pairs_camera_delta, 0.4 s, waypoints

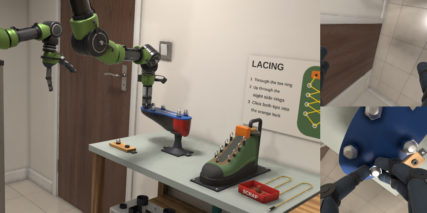R -61 -11 1754, -6 98 19, 3 19 -98, 8, tips 0 -13 144, 12 11 145, -12 13 146. L -462 -130 1828, 28 77 57, -56 61 -56, 126, tips 0 75 145, 12 -74 147, -12 -74 147. Base. Camera 1287, 6 -98 -19

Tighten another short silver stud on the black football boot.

R: position x=-1 y=-4 z=-2 rotation rx=+1.0 ry=-14.6 rz=-2.8 grip=+9 thumb thumb_x=+0 thumb_y=-5 thumb_z=+0 index index_x=+0 index_y=+5 index_z=+0 middle middle_x=+0 middle_y=+5 middle_z=+1 | L: position x=+0 y=+0 z=+0 | base forward=+0 left=+0 turn_left=+0.0
